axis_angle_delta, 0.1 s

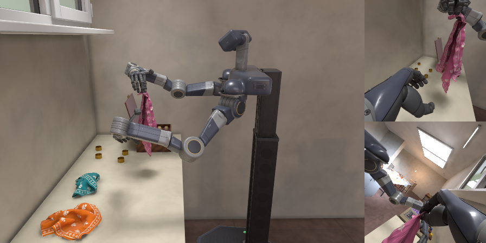R 519 122 1280, -30 58 -75, -34 67 66, 0, tips 13 41 125, 21 49 125, 6 52 126, -13 47 122, -28 49 109. L 541 268 1074, -32 -57 -76, -75 64 -17, 50, tips 15 -14 124, 21 -79 125, 4 -79 125, -12 -80 121, -28 -82 109. Base. Camera 164 1476 1542, 11 -95 -29, -99 -12 0

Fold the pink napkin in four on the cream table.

right position: -0.7 -0.2 -0.1; rotation: -0.33 -0.10 0.94 2.1; thumb: 0.7 4.3 -2.5; index: -0.3 -2.3 -1.2; middle: -0.1 -1.3 -0.7; ring: 0.0 0.0 0.0; little: 0.0 0.1 0.0
left position: 0.8 -2.4 0.2; rotation: -0.01 0.01 -1.00 4.5; gripper: 5.0; thumb: 0.0 0.0 0.0; index: 0.0 0.0 0.0; middle: 0.0 0.0 0.0; ring: 0.0 0.0 0.0; little: 0.0 0.0 0.0
base: 0.0 0.0 0.0
